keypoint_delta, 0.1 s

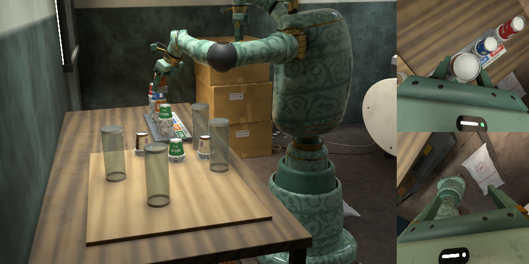R 194 193 2001, 0 100 0, 26 0 97, 110. L -157 328 1564, -42 86 28, 56 1 83, 56. Base. Camera 519, -1 31 95, 100 2 0

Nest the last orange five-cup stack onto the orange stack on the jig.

L500504500498499495503499503
